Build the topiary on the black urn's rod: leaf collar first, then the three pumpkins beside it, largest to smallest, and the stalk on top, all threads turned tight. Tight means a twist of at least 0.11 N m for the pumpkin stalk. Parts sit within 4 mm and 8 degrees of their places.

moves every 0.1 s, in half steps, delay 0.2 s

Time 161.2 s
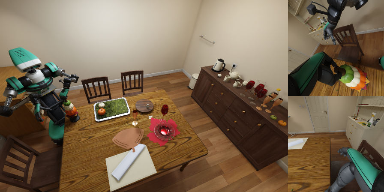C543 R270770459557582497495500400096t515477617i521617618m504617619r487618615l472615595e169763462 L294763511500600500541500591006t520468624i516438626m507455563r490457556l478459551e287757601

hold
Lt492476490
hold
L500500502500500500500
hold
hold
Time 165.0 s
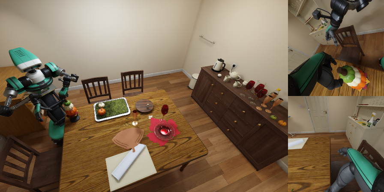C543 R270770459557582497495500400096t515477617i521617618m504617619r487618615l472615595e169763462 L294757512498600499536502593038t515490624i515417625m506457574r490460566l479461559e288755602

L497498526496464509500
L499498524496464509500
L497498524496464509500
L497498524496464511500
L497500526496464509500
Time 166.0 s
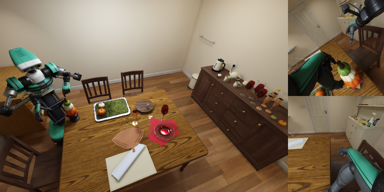C543 R270770459557582497495500400096t515477617i521617618m504617619r487618615l472615595e169763462 L292755525486598485472511595040t515491624i515416625m506457574r490460566l479461559e288764622

L497500526496464511500
L497498526496466511500
L497498526496466509500
L495498524496464509500e499498524
L495498524496464509500
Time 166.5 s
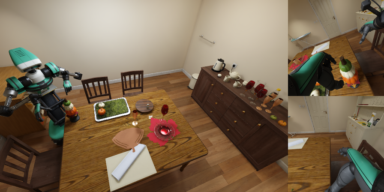C543 R270770459557582497495500400096t515477617i521617618m504617619r487618615l472615595e169763462 L292755531484596476442510581040t515491624i515416625m506457574r490460566l479461559e287766629

L495498525496466509500
L495500525496466509500
L495500525496464509500
L495500525496464509500
L495498524496466509500
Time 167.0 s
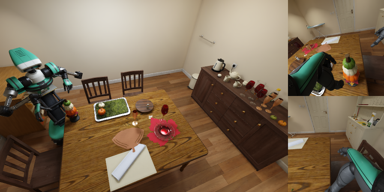C543 R270770459557582497495500400096t515477617i521617618m504617619r487618615l472615595e169763462 L290755537485593467418507557040t515491624i515416625m506457574r490460566l479461559e287766634

L496498522498468510500
L496498520498472508500
L495500513499478506500e503492505
L496500509499486504500e502488509
L499498506500492502500e503490507
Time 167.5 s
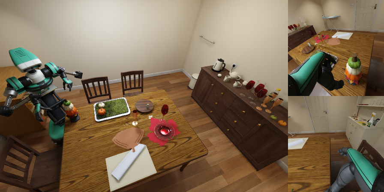C543 R270770459557582497495500400096t515477617i521617618m504617619r487618615l472615595e169763462 L289755543488591460405502531040t515491624i515416625m506457574r490460566l479461559e287765635

hold
hold
hold
L500500500
hold
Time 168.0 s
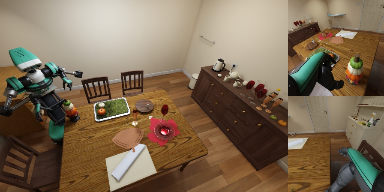C543 R270770459557582497495500400096t515477617i521617618m504617619r487618615l472615595e169763462 L289755544489591459404501526040t515491624i515416625m506457574r490460566l479461559e287764635

hold
hold
hold
hold
hold
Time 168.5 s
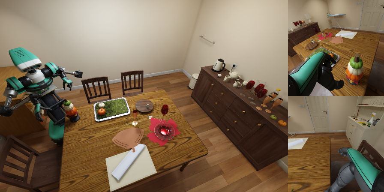C543 R270770459557582497495500400096t515477617i521617618m504617619r487618615l472615595e169763462 L289755544489591459404501526040t515491624i515416625m506457574r490460566l479461559e287764636

done
